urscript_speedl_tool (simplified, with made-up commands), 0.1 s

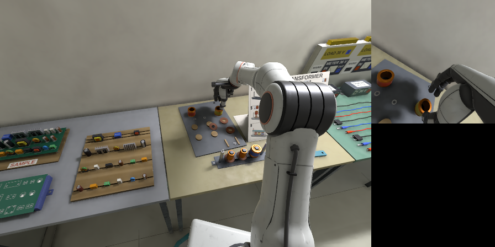R 196 617 742, -1 100 -1, -12 1 99, 53, tips 21 29 177, 33 103 178, 9 103 178, -14 57 94, -30 56 84. Base. Camera 711, 0 73 68, 100 0 0

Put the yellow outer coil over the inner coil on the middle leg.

speedl(in_tool([0.001, 0.000, 0.005, 0.00, 0.00, 0.00]), a=5)
rq_move(157)
set_thumb([0.000, 0.000, 0.000])
set_index([0.000, 0.000, 0.000])
set_middle([0.000, 0.000, 0.000])
set_ring([0.000, 0.000, 0.000])
set_little([0.000, 0.000, 0.000])
set_base([0.000, 0.000, 0.00])
